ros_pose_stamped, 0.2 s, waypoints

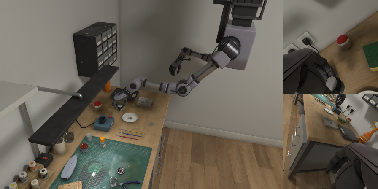R 438 -357 108, 0 0 -100, 51 86 0, 40, tips 15 19 124, 23 75 125, 5 74 125, -13 75 122, -34 75 109. L 659 389 122, 0 0 -100, -97 -22 0, 27, tips 15 -25 124, 22 -67 125, 5 -67 126, -12 -61 122, -31 -62 109. Base. Camera 85 1490 960, 30 -80 -51, -93 -37 4
right_pose: {position: {x: 0.4382, y: -0.3575, z: 0.1077}, orientation: {x: -0.262, y: -0.965, z: 0.000, w: 0.002}}
right_gripper: {position: 0.0405}
right_thumb: {thumb_x: 0.0152, thumb_y: 0.0190, thumb_z: 0.1242}
right_index: {index_x: 0.0230, index_y: 0.0748, index_z: 0.1255}
right_middle: {middle_x: 0.0050, middle_y: 0.0743, middle_z: 0.1251}
right_ring: {ring_x: -0.0133, ring_y: 0.0749, ring_z: 0.1216}
right_little: {little_x: -0.0339, little_y: 0.0747, little_z: 0.1090}
left_pose: {position: {x: 0.6594, y: 0.3885, z: 0.1222}, orientation: {x: 0.782, y: -0.623, z: -0.002, w: 0.001}}
left_gripper: {position: 0.0266}
left_thumb: {thumb_x: 0.0148, thumb_y: -0.0255, thumb_z: 0.1243}
left_index: {index_x: 0.0223, index_y: -0.0674, index_z: 0.1253}
left_middle: {middle_x: 0.0050, middle_y: -0.0668, middle_z: 0.1261}
left_ring: {ring_x: -0.0120, ring_y: -0.0611, ring_z: 0.1218}
left_little: {little_x: -0.0312, little_y: -0.0621, little_z: 0.1091}
base: {forward: 0.0000, left: 0.0000, turn_left: 0.000}

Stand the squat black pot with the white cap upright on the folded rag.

right_pose: {position: {x: 0.4383, y: -0.3561, z: 0.1073}, orientation: {x: -0.261, y: -0.965, z: 0.001, w: 0.002}}
right_gripper: {position: 0.0407}
right_thumb: {thumb_x: 0.0150, thumb_y: 0.0188, thumb_z: 0.1251}
right_index: {index_x: 0.0230, index_y: 0.0741, index_z: 0.1255}
right_middle: {middle_x: 0.0050, middle_y: 0.0748, middle_z: 0.1252}
right_ring: {ring_x: -0.0130, ring_y: 0.0750, ring_z: 0.1216}
right_little: {little_x: -0.0338, little_y: 0.0742, little_z: 0.1099}
left_pose: {position: {x: 0.6595, y: 0.3901, z: 0.1228}, orientation: {x: 0.782, y: -0.623, z: 0.001, w: 0.000}}
left_gripper: {position: 0.0115}
left_thumb: {thumb_x: 0.0163, thumb_y: -0.0391, thumb_z: 0.1211}
left_index: {index_x: 0.0213, index_y: -0.0594, index_z: 0.1233}
left_middle: {middle_x: 0.0050, middle_y: -0.0601, middle_z: 0.1240}
left_ring: {ring_x: -0.0116, ring_y: -0.0617, ring_z: 0.1218}
left_little: {little_x: -0.0312, little_y: -0.0628, little_z: 0.1091}
base: {forward: -0.0100, left: -0.0248, turn_left: -0.035}
